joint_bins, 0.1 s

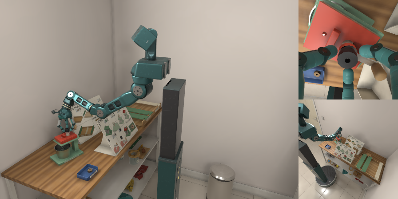R joints 6 48 63 38 -96 116, 640 6 1060, 0 -1 -100, -39 -92 1, 40, tips 0 -28 153, 25 14 152, -24 14 153. Torso joints 796. Base. Camera -343 1187 1861, 28 -89 -37, -95 -31 2

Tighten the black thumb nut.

128 139 103 129 117 96 68 128 128 128 128 128 128 128 128 128 128 128 128 128
